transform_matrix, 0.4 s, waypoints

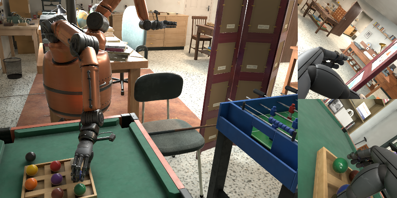R 521 -613 782, 17 -43 -89, 35 -82 46, 81, tips 9 -8 104, 18 89 104, 3 89 106, -11 90 102. L 385 569 1165, 96 26 2, 26 -96 8, 81, tips 13 10 103, 18 -89 104, 3 -89 105, -11 -90 102. Camera 983 -1155 1359, -37 84 -39, 90 42 5
right matrix: 0.921 0.349 0.173 0.521 0.390 -0.817 -0.425 -0.613 -0.007 0.459 -0.888 0.782; gripper: 0.081; thumb: 0.009 -0.008 0.104; index: 0.018 0.089 0.104; middle: 0.003 0.089 0.106; ring: -0.011 0.090 0.102
left matrix: -0.043 0.262 0.964 0.385 0.076 -0.961 0.265 0.569 0.996 0.085 0.021 1.165; gripper: 0.081; thumb: 0.013 0.010 0.103; index: 0.018 -0.089 0.104; middle: 0.003 -0.089 0.105; ring: -0.011 -0.090 0.102

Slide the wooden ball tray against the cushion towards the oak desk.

right matrix: 0.922 0.347 0.174 0.545 0.388 -0.818 -0.425 -0.580 -0.005 0.459 -0.888 0.782; thumb: 0.017 -0.014 0.102; ring: -0.011 0.091 0.102
left matrix: -0.043 0.262 0.964 0.386 0.076 -0.961 0.265 0.570 0.996 0.085 0.021 1.165
